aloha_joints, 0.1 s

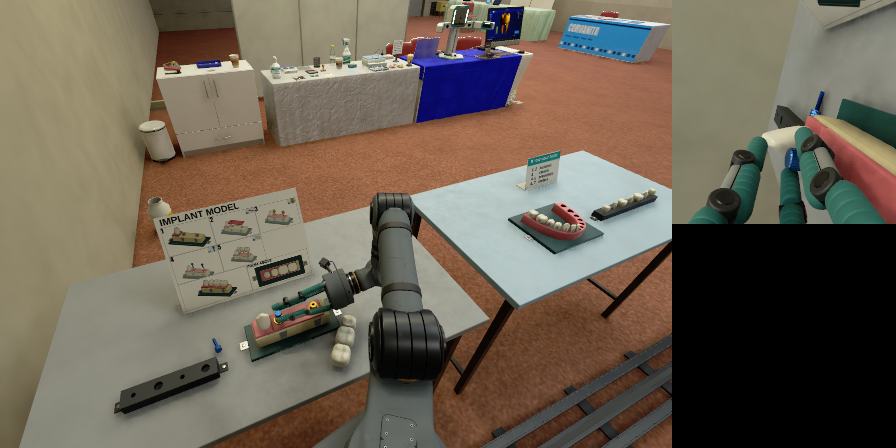R joints 44 -10 75 106 42 95 3, 506 -9 102, 25 95 -18, 79 -31 -52, 29. Torso joints 769. Base. Camera 12 123 814, 65 -41 -64, -53 -85 0
[0.775, -0.166, 1.302, 1.858, 0.726, 1.651, 0.047, 0.23, 0.769, 0.000, 0.000, 0.000]

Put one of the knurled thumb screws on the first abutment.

[0.774, -0.167, 1.302, 1.857, 0.722, 1.651, 0.048, 0.25, 0.769, 0.000, 0.000, 0.000]
